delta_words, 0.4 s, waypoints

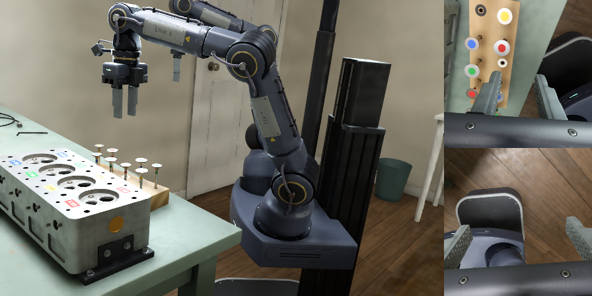R -137 165 1348, 0 100 0, -9 0 100, 110. L -223 223 981, 1 100 0, 50 0 86, 38. Base. Camera 419, 3 29 96, 100 -10 0

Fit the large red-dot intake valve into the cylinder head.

R right 0 L left 21 down 42 near 10 cw 13 B500500500
